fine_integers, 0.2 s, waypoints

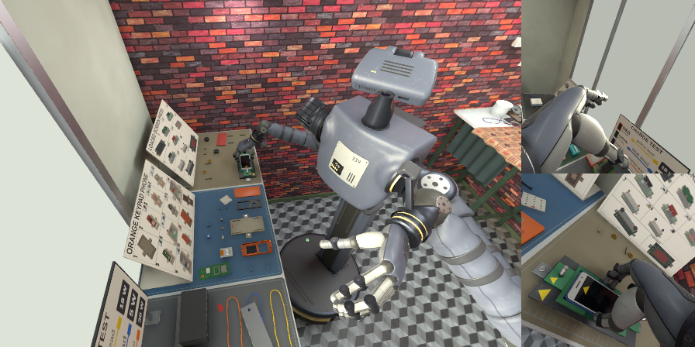R 191 -540 886, 1 0 -100, 90 -43 1, 52, tips 15 13 124, 24 79 125, 7 80 125, -10 40 65, -21 39 59. L 484 245 1409, 80 -46 -38, -58 -73 -35, 96, tips 15 12 123, 21 -106 124, 4 -106 125, -13 -107 122, -28 -104 102. Base. Camera 678 314 1805, -40 -57 -72, -83 56 1
19074,-54030,88631,26498,16754,110,5204,1477,1278,12436,2409,7938,12510,655,8027,12513,-1031,4025,6524,-2136,3899,5867,48355,24525,140850,22956,-11194,17082,9600,1503,1196,12309,2112,-10564,12424,395,-10617,12530,-1256,-10691,12154,-2813,-10438,10222,0,0,0

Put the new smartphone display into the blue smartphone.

19079,-54025,88648,26485,16743,124,5098,1480,1400,12377,2418,7953,12507,651,7986,12529,-1033,4059,6653,-2098,3905,5870,48336,24533,140861,22952,-11193,17088,9600,1502,1195,12310,2112,-10563,12425,395,-10616,12531,-1257,-10692,12153,-2814,-10437,10222,3,-1,1
